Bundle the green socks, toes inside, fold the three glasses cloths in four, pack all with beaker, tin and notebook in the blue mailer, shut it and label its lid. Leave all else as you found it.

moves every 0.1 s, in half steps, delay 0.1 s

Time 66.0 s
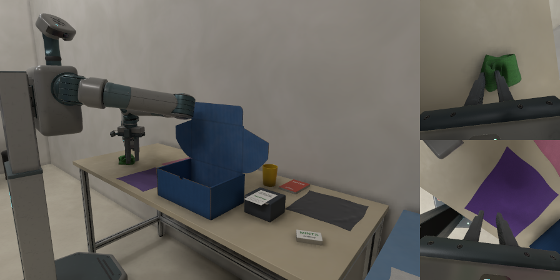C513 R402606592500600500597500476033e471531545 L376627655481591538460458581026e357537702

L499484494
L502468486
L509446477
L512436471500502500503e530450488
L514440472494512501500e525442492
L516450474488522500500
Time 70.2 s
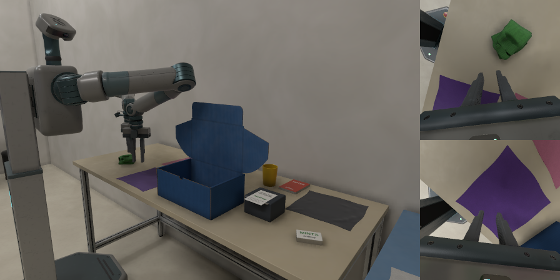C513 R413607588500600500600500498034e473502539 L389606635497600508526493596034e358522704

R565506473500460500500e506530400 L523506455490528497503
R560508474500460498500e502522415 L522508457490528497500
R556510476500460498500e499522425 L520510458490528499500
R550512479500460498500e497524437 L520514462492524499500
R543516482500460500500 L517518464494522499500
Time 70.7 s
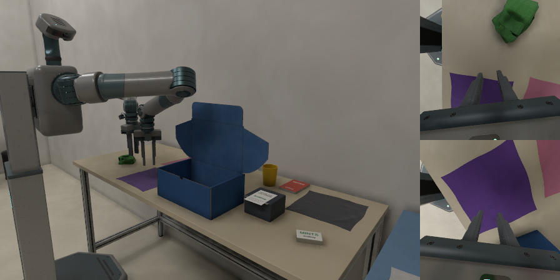C513 R427610582500600500596500528036e474507520 L395608625499600501546499589037e363525700

R539520483500460500500 L517522466498520498500
R537526483500460498500e498520461 L517528466500518498500
R533530485500460498500e497530463 L517532468500518498500
R531532484500460498500e496530469 L515536468500518500500
R528532486500462500500 L514536470500516500500
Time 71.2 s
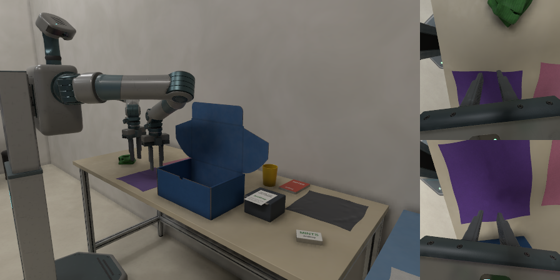C513 R436615578499600500582500557036e473512511 L399615617500600500559500581037e369529693

R528528490500466498500 L514532474500514500500
R522522491500472498500 L511524479498512500500
R513514494500480498500e498516488 L504518484498510498500e505514491
R507506497 Le505500493
R500502498500496500500
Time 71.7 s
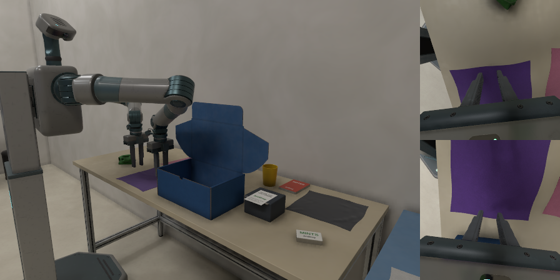C513 R442621576500600500568500574036e472515507 L402621612500600500567500574037e372533689

L500498500500500500500
hold
hold
hold
hold
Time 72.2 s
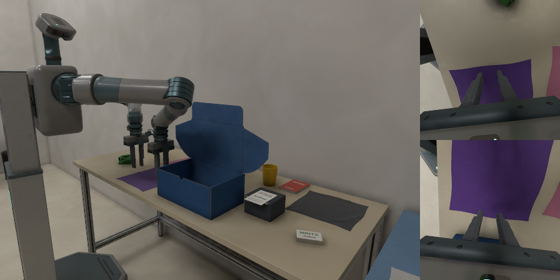C513 R442621576500600500567500574036e472515507 L402621612500600500567500574037e372532689

R496496501
R495496503
hold
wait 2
R498508500 L498508500
R498518498 L500518498
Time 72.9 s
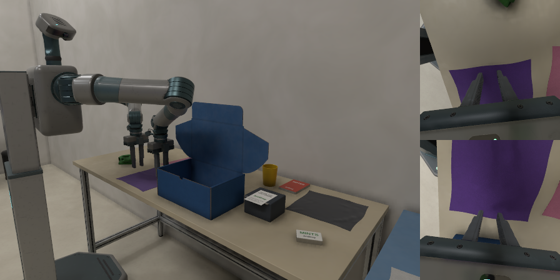C513 R442621576500600500567500574036e472515507 L402621612500600500567500574037e372532688

R501532496 L501532496
R503538496 L503540496
R503536496 L502536498
R500528498 L500528498
R498514500 L500514500502500498500
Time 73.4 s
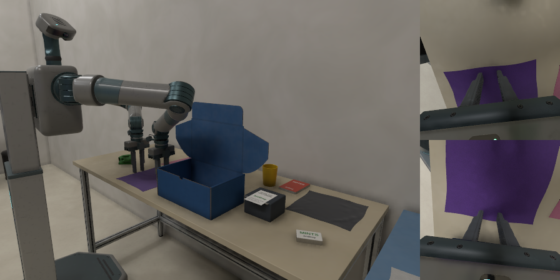C513 R442629576499600500567500574036e472519508 L403629611500600500567500574037e372538687

hold
hold
hold
hold
R498500500 L498502500
R498502500 L498504500
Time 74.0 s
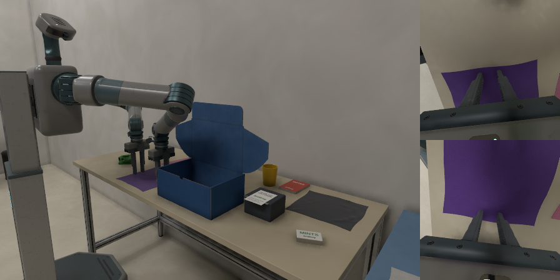C513 R442630576500600500567500574036e472520508 L403630611500600501567499574037e373538686

R498504500 L498506500
R498504500 L498504500
R498504502 L496504499498500500497
R498504502 L496504499498500500496
hold
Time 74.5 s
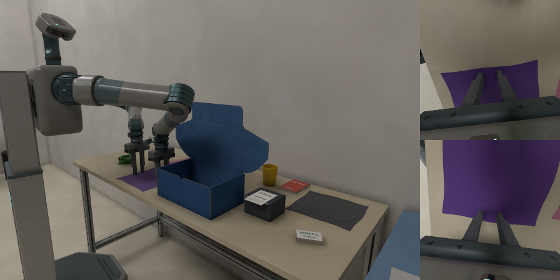C513 R442631576500600500567500574036e472521509 L403631611500600500567500574033e372539686

L498504502500500500503
hold
R498504500500500500495
L498504502500500500496
R498502500 L498502502
